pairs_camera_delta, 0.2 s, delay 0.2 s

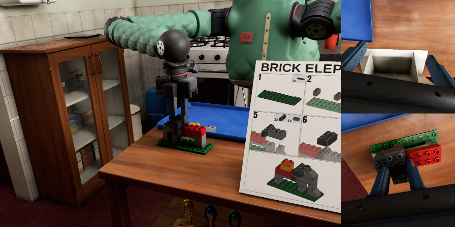R 22 14 879, 7 94 34, 87 12 -49, 30. L 489 -215 731, 7 94 34, 80 15 -58, 110. Camera 400, -7 -94 -34

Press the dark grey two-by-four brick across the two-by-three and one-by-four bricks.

R: position x=+2 y=+14 z=+5 rotation rx=+0.0 ry=+0.0 rz=-0.1 grip=-11 | L: position x=+0 y=+0 z=+0 rotation rx=+0.1 ry=+0.0 rz=+0.0
